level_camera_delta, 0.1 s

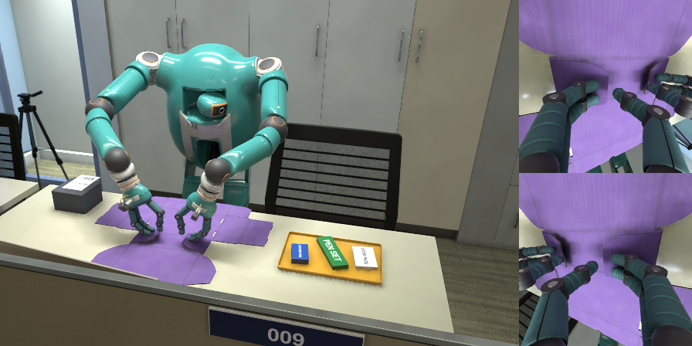R -310 725 1198, 40 91 -9, -89 42 20, 17, tips 0 -19 146, 12 15 146, -12 15 146. L -201 724 1173, -40 91 9, -89 -41 19, 18, tips 0 19 146, 12 -16 146, -12 -15 146. Base. Camera 762, 1 41 91, 100 -2 0

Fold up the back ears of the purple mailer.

R506497519501500502504t500499500i500503500m500504501 L504498519499500499503t500500500i500497500m500495501 B500500500
